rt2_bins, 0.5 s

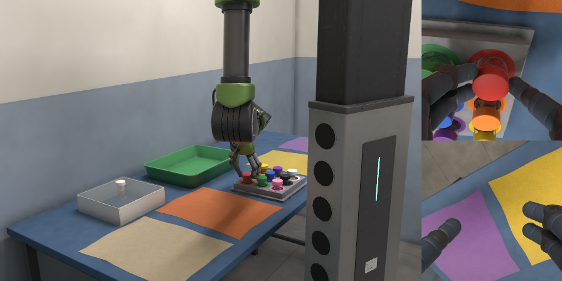R 359 -499 228, 0 1 -100, 0 100 1, 60, tips 0 -39 145, 12 38 146, -12 38 146. L 338 19 61, 8 -20 -98, 93 38 0, 28, tips 0 23 146, 12 -21 146, -12 -22 146. Base. Camera -779 835 555, 83 -50 -26, -52 -85 -3

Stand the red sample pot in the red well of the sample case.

0 128 128 128 128 128 128 133 128 128 128 128 128 128 128 128 128 128 128 128 128 128 128 182 128 140 131 128 119 130 128 118 130 128 128 128
